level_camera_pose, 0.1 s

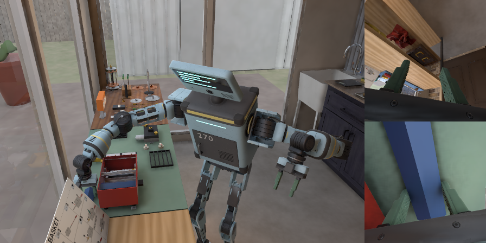R -507 1025 1178, 0 100 0, -99 0 -15, 56. L 402 752 889, -34 87 -37, 73 0 -68, 54. Base. Camera 1840, 0 45 90, 100 0 0
R373756545500600500401500485056 L601688472466587463573500432054 B500500500

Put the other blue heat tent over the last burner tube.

R373756545500600500401500485046
